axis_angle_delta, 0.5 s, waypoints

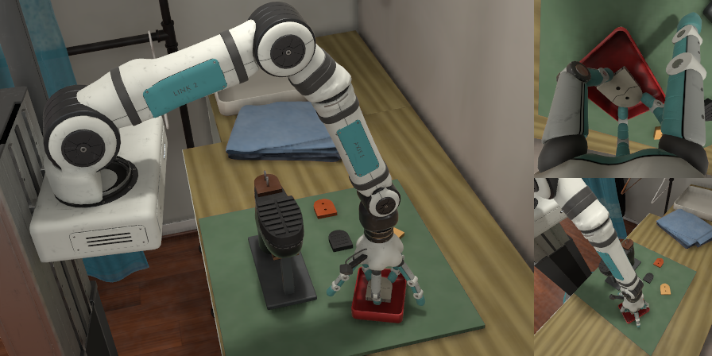R 568 95 846, 0 0 -100, 30 95 0, 60, tips 0 -36 146, 100 -33 140, 23 31 147, -23 32 147, -89 -29 145. Base. Camera 346 -1036 1988, 1 81 -59, 99 -8 -9

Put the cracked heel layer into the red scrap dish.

position: 0.0 0.0 -1.8; rotation: 0.15 0.67 0.72 0.2; gripper: 4.5; thumb: 0.0 1.1 -0.5; index: 0.0 0.0 0.0; middle: -0.8 -0.9 -0.4; ring: 0.8 -1.0 -0.4; little: 0.0 0.0 0.0
base: 0.0 0.0 0.0
